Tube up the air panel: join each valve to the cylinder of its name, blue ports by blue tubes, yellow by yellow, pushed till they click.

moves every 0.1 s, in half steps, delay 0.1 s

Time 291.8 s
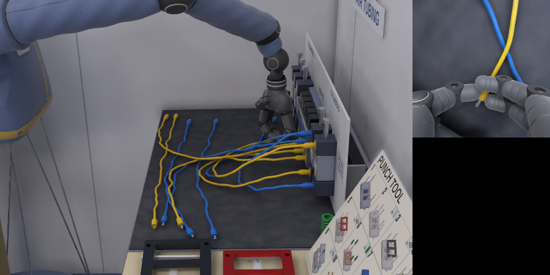C524 R549703707503600502440500580000t500488659i515502657m485517662e477567634

Rt500490499i500516501m500509499
Ri500515502m500505499
Rt500494500i500512502m500501499
Ri500506502m500497500
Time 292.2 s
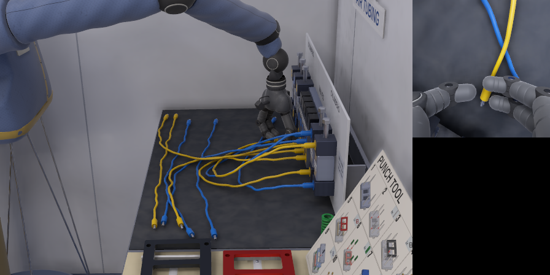C524 R549703707503600502440500580019t500479658i515516658m485524660e477567634

Rm500497500
hold
hold
hold
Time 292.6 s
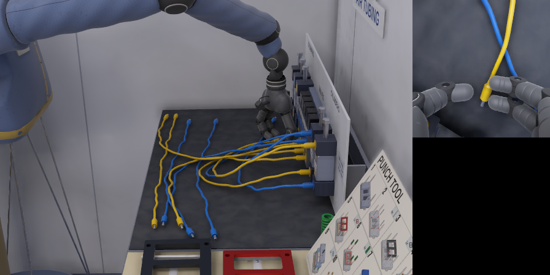C524 R549703707503600502440500580021t500477658i515520660m485521660e477567634

R498496501
R498490501
R499484503
R496476502500508500500
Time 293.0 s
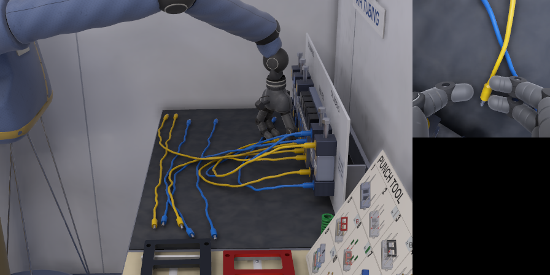C524 R549702707503600502440500580020t500477659i515520660m485521660e477566633

R494472501500516500500e498490501
R491476500500522500500
R489484501500526500500
R487492500500528500500
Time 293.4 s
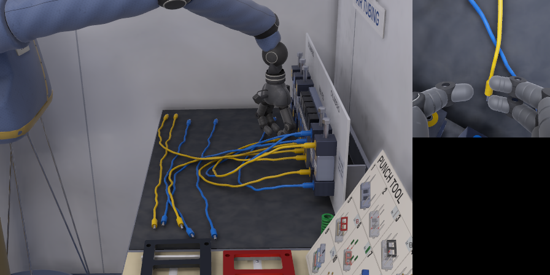C524 R548697707503600502448500586020t500477659i515520660m485521660e476564632

R484494499500528500500
R484496499500524500500
R487498500500520500500
R489500501498516501500
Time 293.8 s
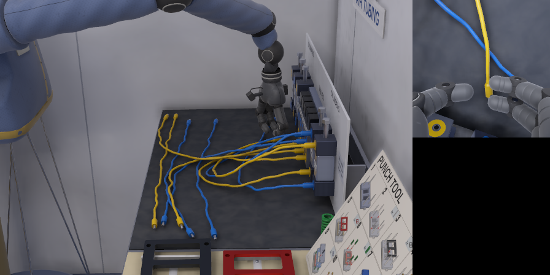C524 R545697707504600502467500594020t500477659i515520660m485521660e476565629

R491500500498512501500
R494500501500506500500
hold
hold
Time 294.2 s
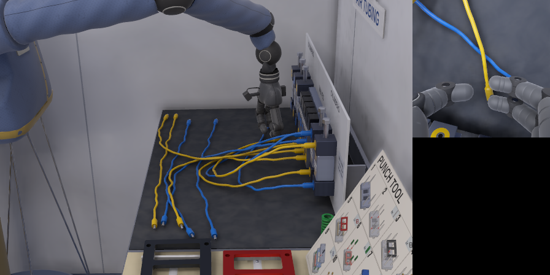C524 R544697706503600501475500597020t500477659i515520660m485521660e476566627

hold
R499498507500488500500
R501498513500474500500
R500498515500468500500e502494523
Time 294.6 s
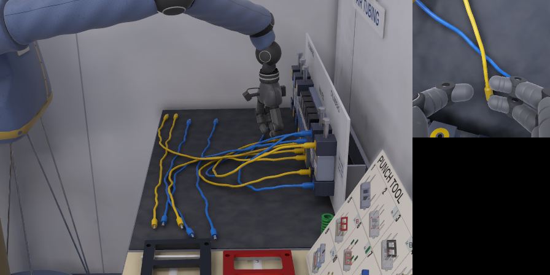C524 R544697707503600501472500596020t500477659i515520660m485521660e476566628

R500498515500468500500e501490526
R499498512500476500500e502498519
R499498507499486498500
R497498503500492500500
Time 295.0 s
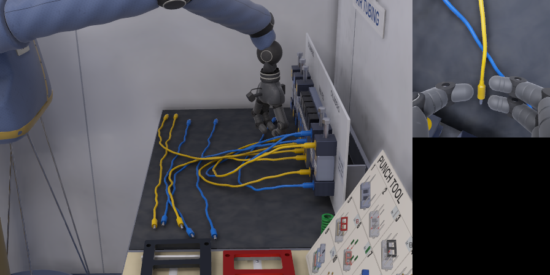C524 R544697709503600502452500588020t500477659i515520660m485521660e476564632

hold
hold
R496506502499502498500
R494514501
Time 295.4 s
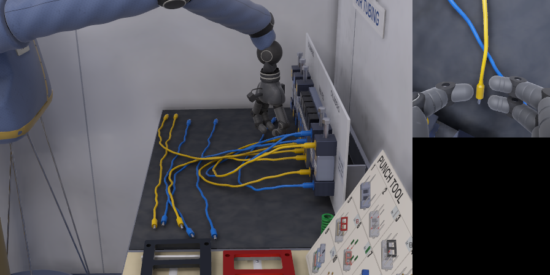C524 R544698710503600502448499586020t500477659i515520660m485521660e476564632

R493518499500502500500
R496520500
R496518502
R498514501
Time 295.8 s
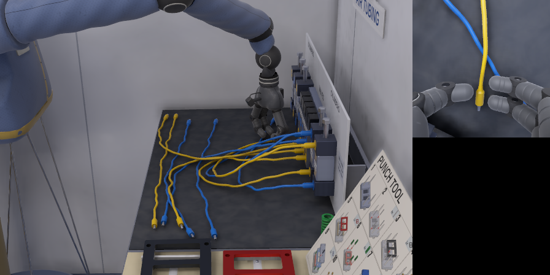C524 R543702709503600502450500586020t500477659i515520660m485521660e476566632

R507508486500504500500
R512502474500506500500
R507502486
R496506506
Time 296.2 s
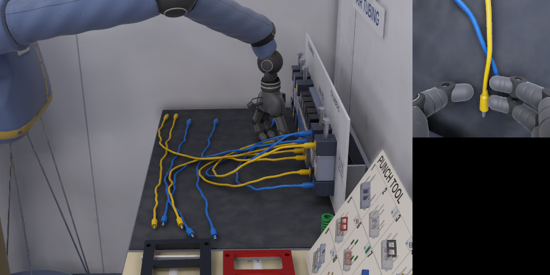C524 R545704706503600502452499588021t500478659i515520660m485521660e477568630

R492504512i500501501
hold
Ri500505503
Ri500505504
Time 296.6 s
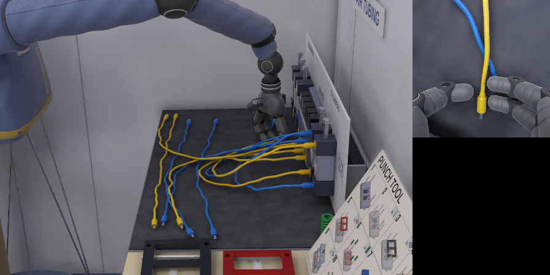C524 R544705707503600502452499588019t500478659i515517658m485521660e477569630

Ri500506504
R496500506499498498500i500507505
R497498508
R502498499i500508505
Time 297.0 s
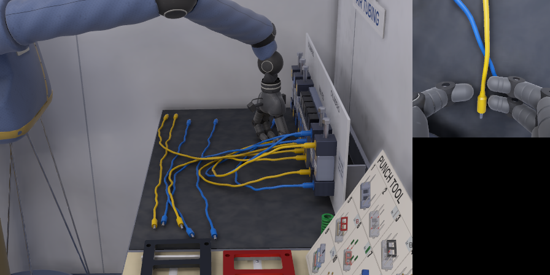C524 R544705707503600502451499587019t500478659i515517658m485521660e477569630

R508500485500502500500
R512500479500506500500i500506504
R512502479499506498500
R503506492i500500501
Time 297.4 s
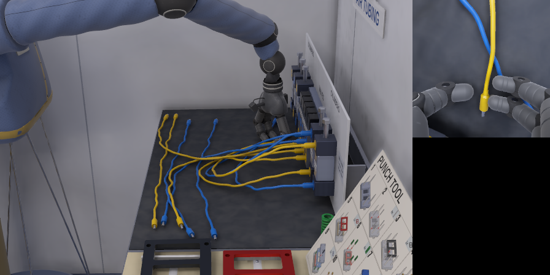C524 R546704704502600503453499588023t500478659i515526662m485521660e477569629

R496508506i500497501e502506510
R493508510i500496500e503504516
Ri500497501
hold
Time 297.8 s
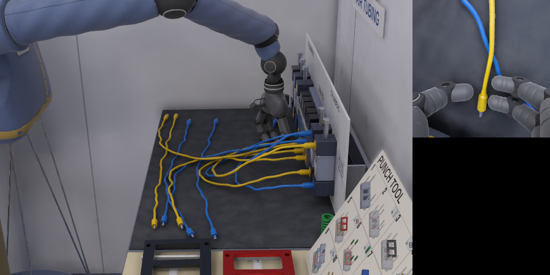C524 R546704704502600503454499589022t500477659i515523661m485521660e477569630

Ri500498501
R497506499499500498500
R496506502505506502500
R495504504511510506500
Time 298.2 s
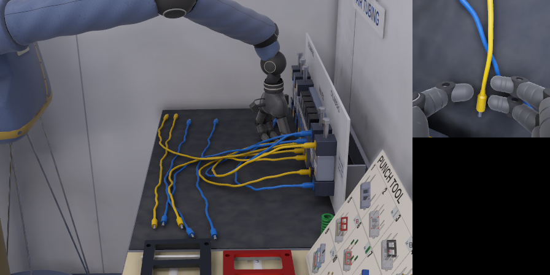C524 R546704705502600503455498589021t500478659i515521660m485521660e477569629

R497504503510506502500i500499502
R497502503
hold
Ri500501502
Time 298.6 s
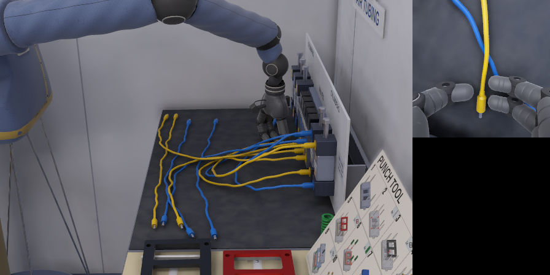C524 R546704705500600509458492591020t500478659i515519660m485521660e476571625

R497502503500500500500t500504500i500496501m500496500
R499504503t500505500i500495500m500495500
R498506501t500505500i500495500m500495500
R498506501t500504500i500501500m500495500
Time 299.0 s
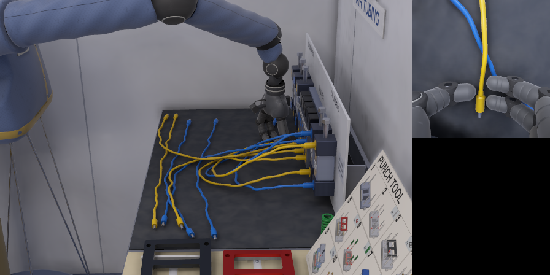C524 R546704706499600509458491591013t500481659i515516660m485517660e477571625

Rt500503500i500501500m500495500
Rt500503500m500495500
Rt500504500i500501501m500500499
R498502501t500504500i500502502m500501500
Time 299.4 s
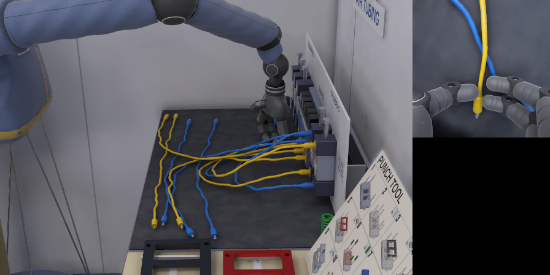C524 R546705706499600509459491591007t500485659i515516659m485512660e477572625

R496500502t500504500m500502500
R496494502t500504499
R496486502t500504499
R496474502t500504500
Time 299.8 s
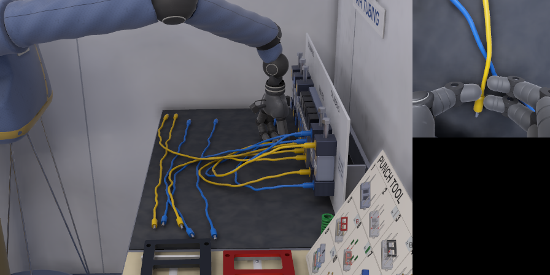C524 R546704705499600509459492591004t500489659i515518660m485515660e476571625

R497464503t500504500
R499458503t500499499i500499499
R498460501t500501498i500497499m500496499
R498474501t500502497i500496498m500496498
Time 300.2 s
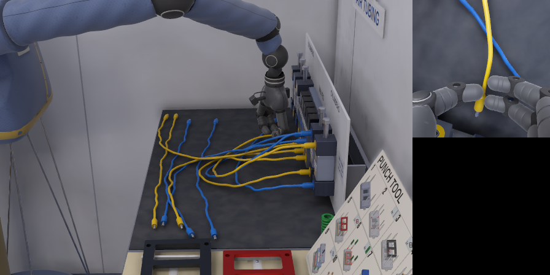C524 R546697705500600509458492591003t500491659i515518660m485515661e475568624

Rt500503498i500497499
hold
R499498503m500497499
R496494502t500503498i500498499m500496498
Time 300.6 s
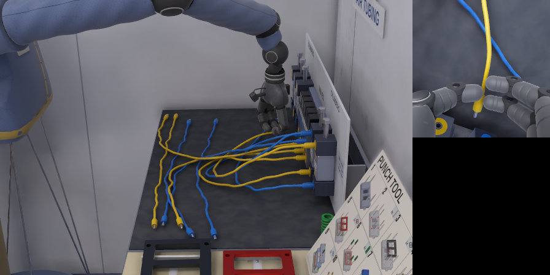C524 R546695705500600509458492591001t500491658i515515659m485514660e475566624

R488482497
R479468492497502499500t500504498e493478490
R468454488492506497500e489462494
R461444487487510495500
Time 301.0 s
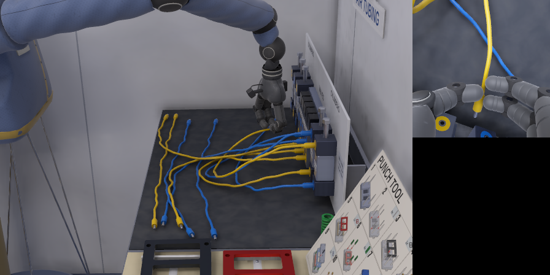C524 R542689703501600506460494592000t500491658i515515659m485514660e473560621

R457442483480516494500
R457448478473520495500
R464464470471522494500
R478484462469522495500
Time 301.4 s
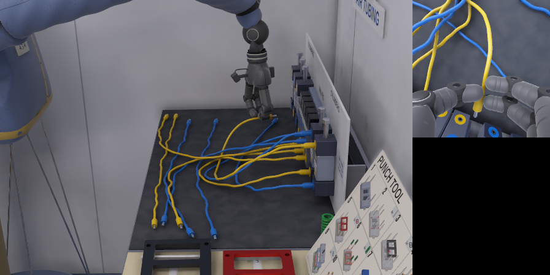C524 R534680699505600492471510595000t500491658i515515659m485514660e471552623

R506512460470522496500
R533534467471520498500e521526592
R545544475475516498500
R546542481481510498500
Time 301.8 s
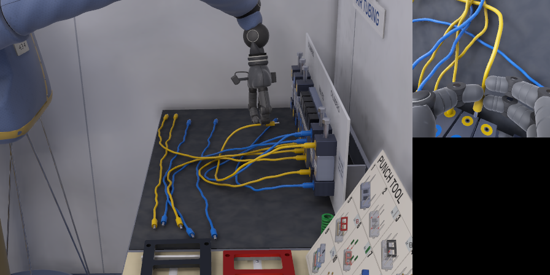C524 R537683690505595470486530594000t500491658i515515659m485514660e472551636

R539536484490506498500
R532528488
R524520491
R516514497
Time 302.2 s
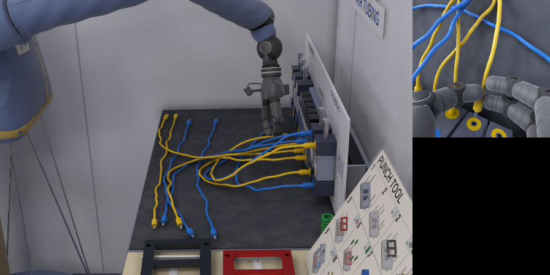C524 R546691686504593465491536593000t500491658i515515659m485514660e476559645

R507506501
R501498502
hold
hold
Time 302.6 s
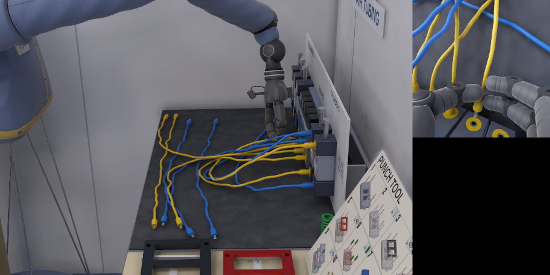C524 R548693686505593465490536593000t500491658i515515659m485514660e476561646

R503492503
R511488504
R511490504
R510496502
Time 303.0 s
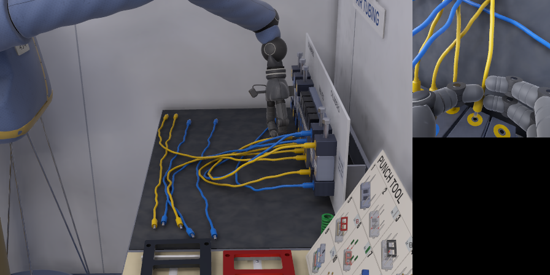C524 R550691686505593465490536593000t500491658i515515659m485514660e476561647

R507500501
R504502500
R504502500
R504502500
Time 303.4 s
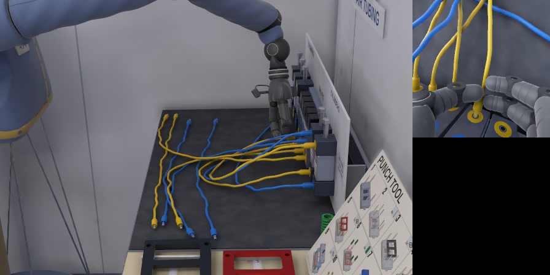C524 R551692686505593465490536593000t500491658i515515659m485514660e477562648

R505498497
R505494496
Rm500495498
hold
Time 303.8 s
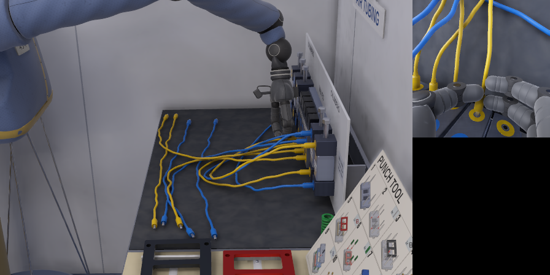C524 R552692685505593465490536593000t500492658i515514659m485515660e477562648

hold
R506494499t500507496i500496498m500492496
R510492498t500511493i500492496m500489494
R513492499t500511492i500492496m500488493
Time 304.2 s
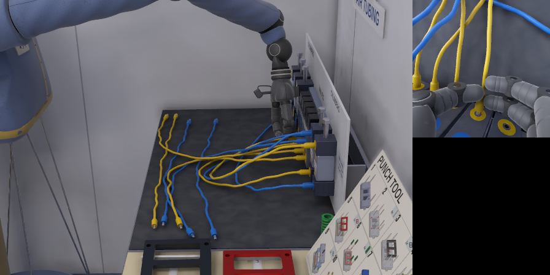C524 R553691685505593465490536593000t500493658i515513658m485515661e477562649

R513496500i500492496m500487493
R515496500e501508517
R518496501
R522496501
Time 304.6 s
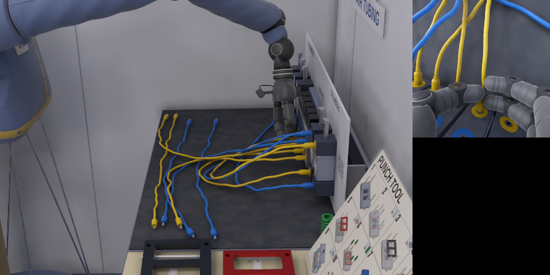C524 R554691685504593464490536593000t500493657i515513658m485515661e477563650

R522498501
R520496500
R522496499
hold
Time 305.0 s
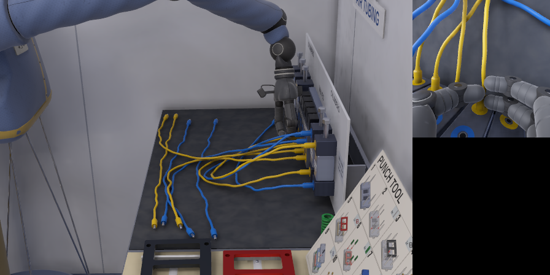C524 R555691685504593465490536593000t500493657i515513658m485515661e477563651

hold
R513498500
R505498502
R498498501
R492498502
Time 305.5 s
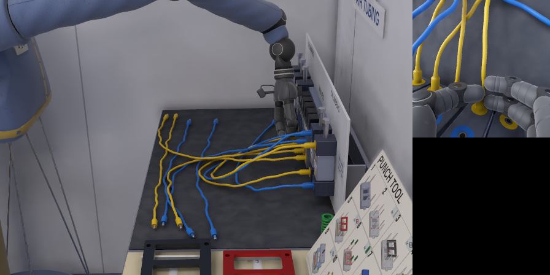C524 R555692685505593464490536593000t500493657i515513658m485515661e477563651

R492498502
R492498502500500500500
hold
Rt500511493
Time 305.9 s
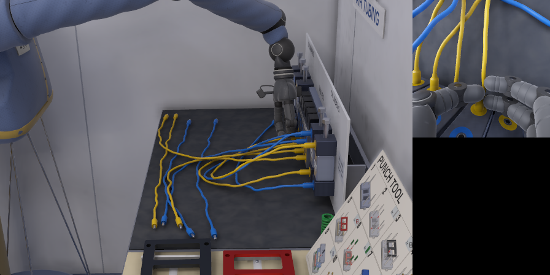C524 R555692685505593465490536593000t500493657i515513658m485514661e477562650

Rt500510493
R496496502t500504496i500496498m500492495
R499496503t500493499i500502500m500500498
R499494503t500486501i500507502m500506499
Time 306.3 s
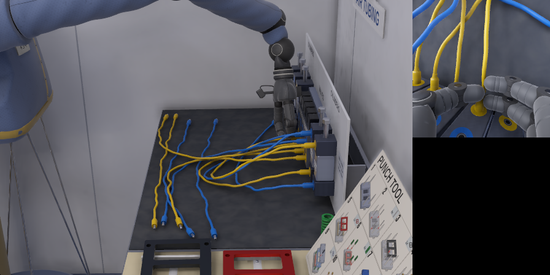C524 R555692685505593465490536593000t500491657i515513658m485514660e477562650

R497492503t500486501i500508502m500507500
R488482508
R479470516t500496500
R467456529m500501500
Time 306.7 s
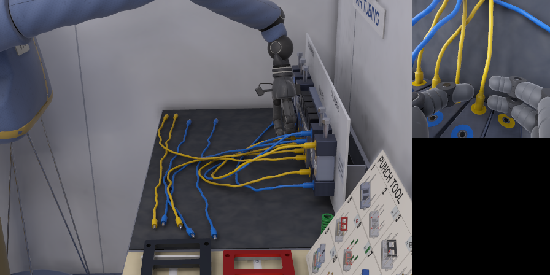C524 R553689686505593465490536593020t500478658i515520660m485520660e476561650

R455450541500498500500e485452520
R441450554503488501500e476432520
R429452561505478502500e477436502
R427464560508472503500e482452484
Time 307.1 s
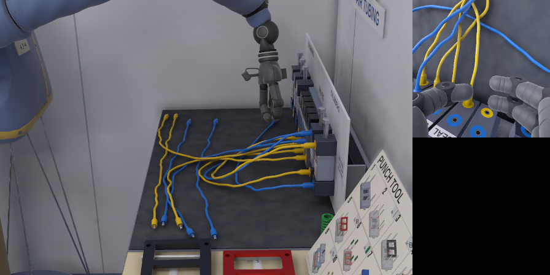C524 R543679696508594466484535593021t500477658i515521660m485521660e473549651

R431474556510468502500
R435482554511464504500
R436488552509464505500
R438490551509464505500e497498475
